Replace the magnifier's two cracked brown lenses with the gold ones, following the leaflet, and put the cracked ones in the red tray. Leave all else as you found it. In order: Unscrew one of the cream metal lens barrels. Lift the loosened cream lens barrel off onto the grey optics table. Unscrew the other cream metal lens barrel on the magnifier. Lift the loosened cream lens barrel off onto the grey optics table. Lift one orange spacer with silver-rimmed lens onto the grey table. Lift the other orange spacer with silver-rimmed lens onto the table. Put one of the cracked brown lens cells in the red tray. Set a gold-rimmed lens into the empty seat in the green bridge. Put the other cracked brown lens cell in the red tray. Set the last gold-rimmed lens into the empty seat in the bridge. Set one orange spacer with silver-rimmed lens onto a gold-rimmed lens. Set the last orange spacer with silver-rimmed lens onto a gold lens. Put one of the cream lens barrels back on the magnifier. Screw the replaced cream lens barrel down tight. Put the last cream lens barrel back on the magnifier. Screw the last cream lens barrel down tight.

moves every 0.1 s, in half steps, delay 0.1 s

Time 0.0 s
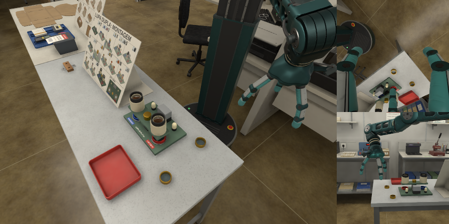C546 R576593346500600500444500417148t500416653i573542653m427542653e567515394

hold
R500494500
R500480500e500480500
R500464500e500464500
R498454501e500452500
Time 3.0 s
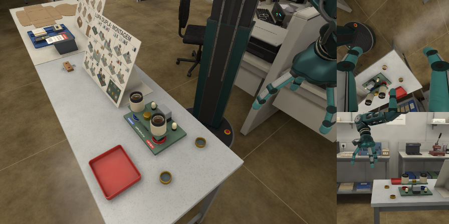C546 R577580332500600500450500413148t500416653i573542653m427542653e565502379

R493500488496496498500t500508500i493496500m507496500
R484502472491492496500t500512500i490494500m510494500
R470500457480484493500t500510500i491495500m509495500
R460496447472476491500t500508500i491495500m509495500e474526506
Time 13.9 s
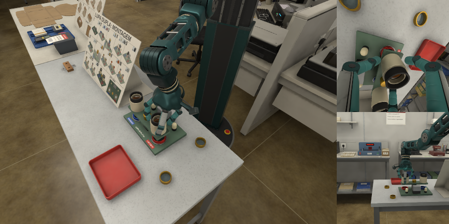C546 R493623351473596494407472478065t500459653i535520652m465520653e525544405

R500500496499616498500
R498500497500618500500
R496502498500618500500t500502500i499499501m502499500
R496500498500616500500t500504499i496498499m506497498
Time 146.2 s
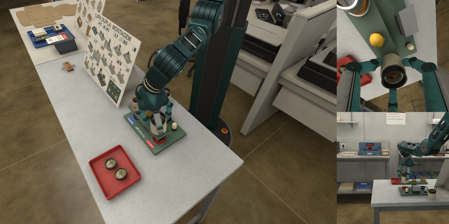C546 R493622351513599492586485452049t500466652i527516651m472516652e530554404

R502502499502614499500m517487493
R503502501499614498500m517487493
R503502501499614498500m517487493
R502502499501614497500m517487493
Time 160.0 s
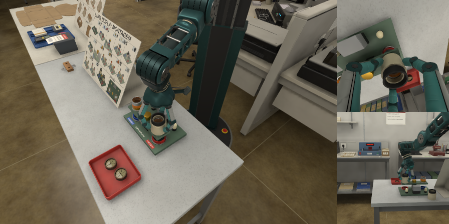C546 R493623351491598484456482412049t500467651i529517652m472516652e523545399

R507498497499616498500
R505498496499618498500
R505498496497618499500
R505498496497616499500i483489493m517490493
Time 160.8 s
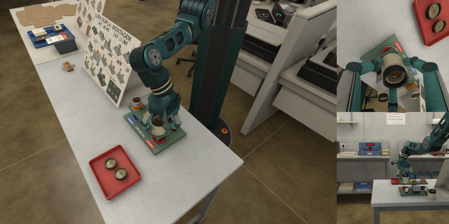C546 R493623351486598511422482559049t500467651i529517652m472516652e525555409

R500498496498610501500t500499500i501500500m499500500
R501498497498570501500t500499500m499501500
Rt500498500i501500500m498501500
R500500500499504503500t500498500
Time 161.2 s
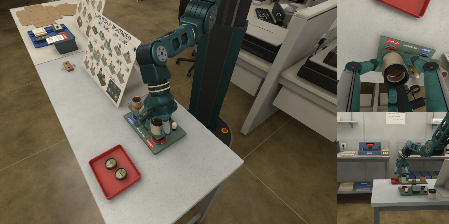C546 R494623350494599516463483591054t500466651i533519653m471517652e527559412

R500502500499492503500t500498500i500500499m498501500
R501500502501450502500t500496500i502501499m495503500
R501500502501406502500t500496501i503502500
R500500500500386500500t500496501
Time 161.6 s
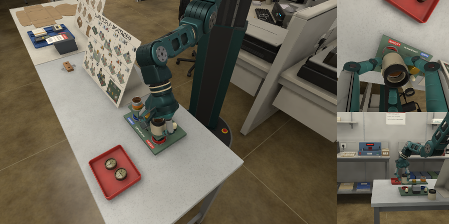C546 R494623350487598513433482572061t500462652i534520652m467519652e526557410

R501500502500382500500
R499500503500382500500
R499500503502382499500
R499498503502384499500
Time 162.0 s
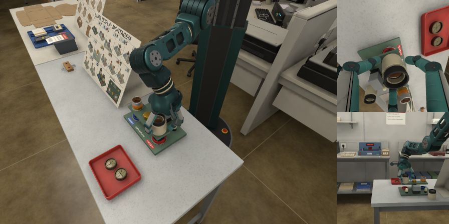C546 R493623351482598499402482494065t500460652i536521652m465520652e523550404

R501498502502384499500
R500500500500382500500
R500498500500382500500
R499498503502382499500
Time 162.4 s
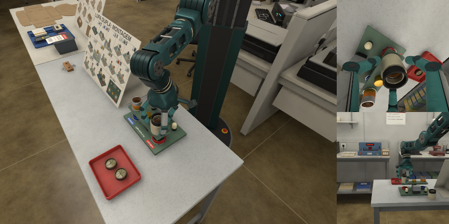C546 R493623351490598485442482420065t500460652i536521652m465520652e523545399

R498498501502384499500
R497500499500382500500
R499500498501382502500
R499500498501382502500
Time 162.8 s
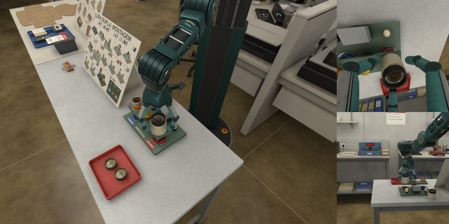C546 R493623351505598483525483405065t500460652i536521652m465520652e526548400

R499500498500384500500
R500502500500382500500
R499502498498382501500
R501500497498384501500
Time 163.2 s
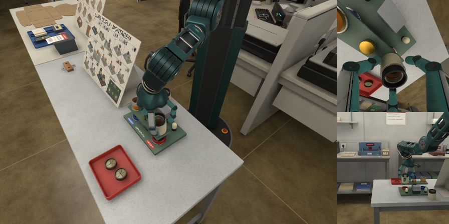C546 R493623350517598493589482459065t500460652i536521652m465520652e530555405

R501500497499384503500t500502500i498499500m502499500
R502500499499382503500t500503500i496498500m503498500
R500500500500390500500t500507498i491495498m509495498
R497500499500432500500t500504500i497498500m503498500
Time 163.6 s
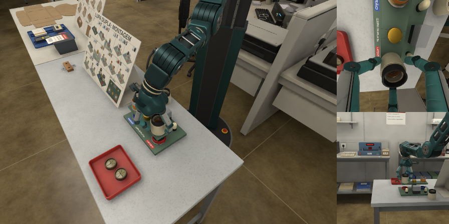C546 R493623350516598508589482541057t500463652i532518652m469518652e532560411

R498500501498476501500t500499501i497498501m503498501
Rt500504500i494497499m504498500
Rt500510497i487492495m512493496
Rt500515495i482489492m517490493
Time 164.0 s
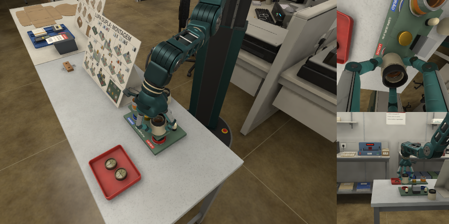C546 R493623350514599509585483551050t500465652i529517652m472516652e532561412

hold
hold
R501500502502550499500
R501500502502598499500
R501500502500616500500i484491494
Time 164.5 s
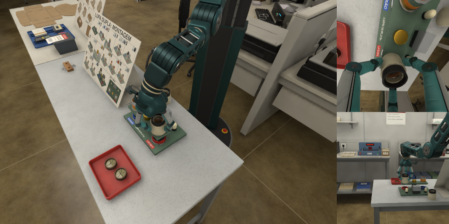C546 R493623350517598503597483518049t500466652i528516651m472516652e532559410

R501500504500618500500
R503500503502618499500
R503500503501618497500
R503500503501616497500
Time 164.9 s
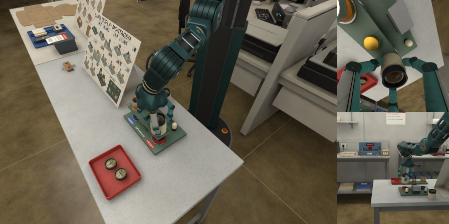C546 R493623351513598488575482436049t500466652i528516651m472516652e530553404

R505500502502616499500
R505500502502616499500
R507500502499618498500
R507500502499618498500
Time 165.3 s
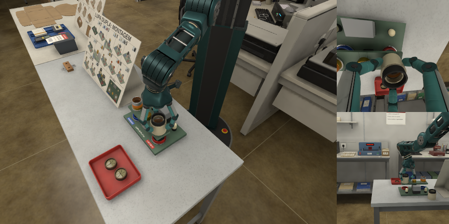C546 R493623351499598483498483402049t500466652i528516651m472516652e525546399

R506500500499616498500
R506500500499616498500
R506500498497618499500
R506500498497618499500
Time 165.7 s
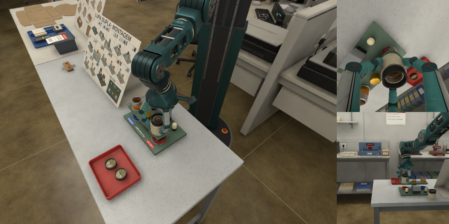C546 R493623351486598490423483438049t500466652i528516652m472516652e522545400

R506500498497618499500
R505500496497616499500
R505500496497618499500
R503500497496618501500
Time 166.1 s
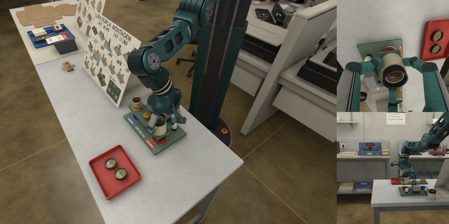C546 R493623351483598505404483520049t500466652i529516652m472516652e523551405

R502500495496614501500
R502500495498600501500i483491493m517491493
R501498497498584501500i482491493
R499500498496566501500t500510497i482491494m517491493
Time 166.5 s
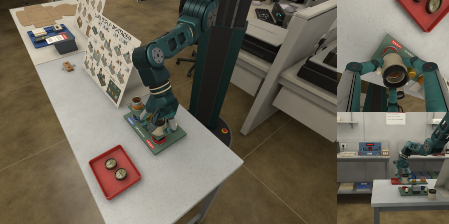C546 R494623351491598515442482579049t500468651i530518652m473516651e526557410

R499500498497552503500i481491493m516492493
R497500499499530503500t500509497i480491493m516492493
R499500498499512503500i478490492m516492493
Ri479490492m516493493
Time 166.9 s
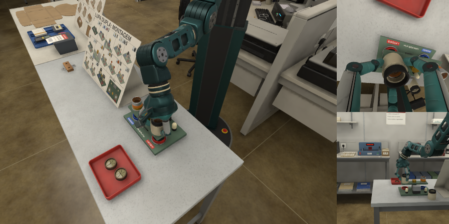C546 R494623350494598516462483591049t500468651i530518652m473516651e527558412

R500500500i479490492m517493493
Rt500507498i484493495m513494495
Rt500502500i495498499m505498499
Rt500499500i501500500m499500500
R500500500500502500500t500499500i501501500
